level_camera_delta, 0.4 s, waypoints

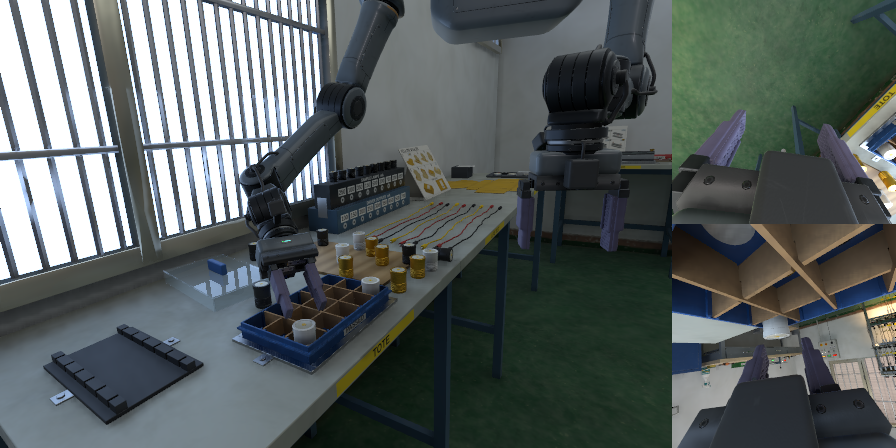R -65 253 530, 33 60 -73, 91 2 42, 44. L 312 161 496, 0 100 0, -96 0 27, 94. Base. Camera 332, -1 24 97, 100 6 0

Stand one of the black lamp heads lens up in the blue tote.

R545486546514495516510 L501500500 B500500500
